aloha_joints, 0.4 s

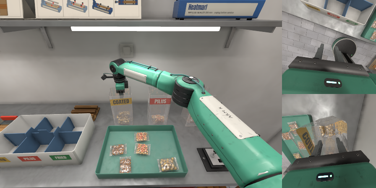R joints 92 1 -89 49 91 -92 -41, 738 20 1004, 0 0 -100, 100 -2 0, 48. L joints 134 101 -100 133 103 -113 36, 329 471 1125, 15 0 -99, 2 -100 0, 36. Torso joints 628. Base. Head -9 34. Camera 142 -11 1437, 81 -12 -57, -15 -99 0
[2.339, 1.769, -1.739, 2.319, 1.795, -1.971, 0.624, 0.32, 1.603, 0.025, -1.551, 0.853, 1.580, -1.609, -0.719, 0.44, 0.628, 0.000, 0.000, 0.000, -0.151, 0.601]

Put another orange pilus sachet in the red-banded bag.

[2.339, 1.769, -1.739, 2.319, 1.794, -1.971, 0.623, 0.32, 1.607, 0.023, -1.548, 0.851, 1.581, -1.613, -0.720, 0.44, 0.628, 0.000, 0.000, 0.000, -0.150, 0.601]
